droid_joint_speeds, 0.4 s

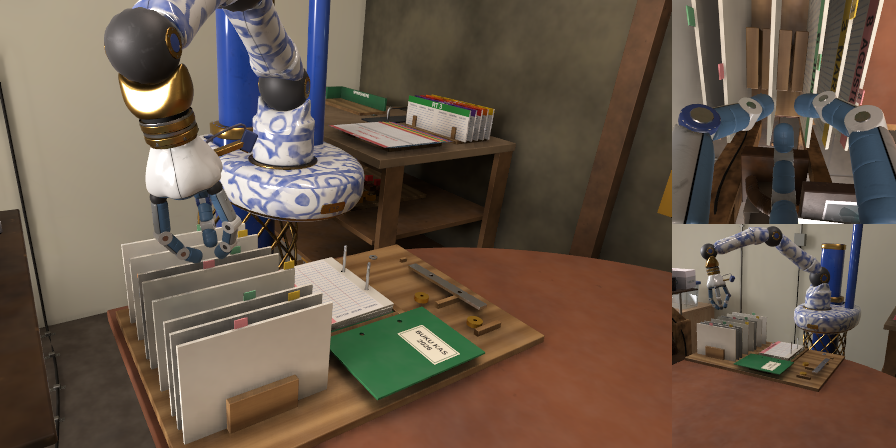R joints 45 49 6 63 5 79 -15, 498 -329 236, -3 24 -97, 90 -42 -13, 20, tips 0 -18 146, 16 9 146, -16 9 146. Torso joints 549. Base. Camera 1071 -517 524, -77 51 -39, 53 84 6

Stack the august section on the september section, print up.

[-0.35, 0.14, -0.12, -0.32, -0.55, -0.34, -0.37, 0.86, 0.000, 0.000, 0.000, 0.000, 0.000, 0.000, 0.000, 0.000, 0.000, 0.000, 0.000, 0.000, 0.000]
